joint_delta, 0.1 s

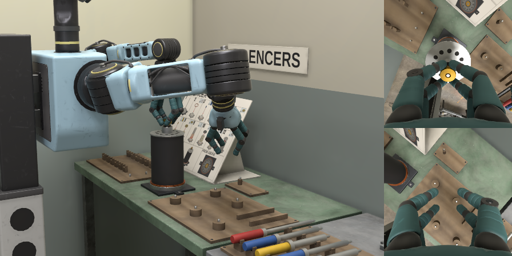R joints 108 57 -109 124 -95 60 -61, 462 -132 166, 32 27 -91, 64 -77 -1, 34, tips 19 -25 131, 19 25 131, -19 25 131, -19 -25 131. L joints 98 41 -85 117 99 -96 -161, 394 110 209, 0 0 -100, 54 -84 0, 2, tips 19 9 129, 19 -10 130, -19 -8 129, -19 9 130. Torso joints 662. Base. Camera -391 -1379 502, 50 85 -18, 86 -51 0

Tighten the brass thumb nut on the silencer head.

R500500500500500500500501t500500500i500501500m500501500r500500500 L500500499500500501528520t499511502i500490501m500488502r500511501
